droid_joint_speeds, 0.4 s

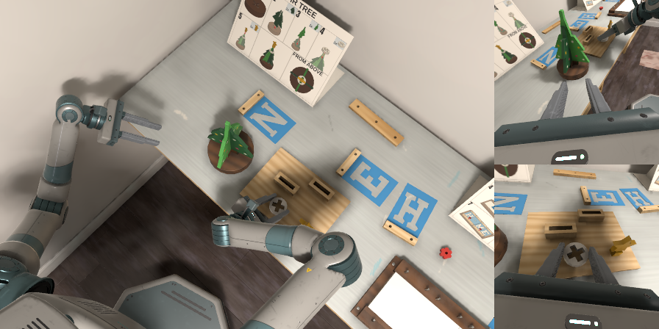R joints 85 23 -126 118 -151 96 139, 617 -187 51, 69 -34 -64, -45 -89 0, 56. L joints 23 25 8 108 75 -98 138, 610 244 172, 34 -74 -57, -91 -42 0, 42. Torso joints 742. Base. Camera 277 -263 1392, 29 16 -94, 47 -88 -1

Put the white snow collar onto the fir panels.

[0.43, 0.03, 0.28, 0.23, 0.63, -0.07, -0.31, 0.64, 0.01, 0.00, 0.00, 0.00, 0.00, -0.01, 0.01, 0.67, -0.004, 0.000, 0.000, 0.000]
